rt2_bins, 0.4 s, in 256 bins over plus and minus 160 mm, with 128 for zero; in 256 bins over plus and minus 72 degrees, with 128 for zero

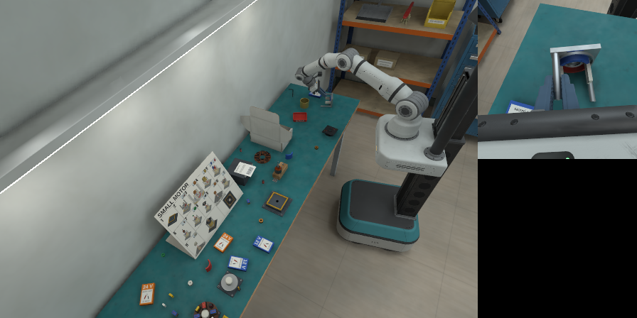R 489 -382 62, -72 -7 -69, -10 100 0, 11. Base. Camera 430 1307 1273, 28 -61 -74, -95 -30 -11

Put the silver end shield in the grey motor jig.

0 128 129 153 128 128 128 255 128 128 128
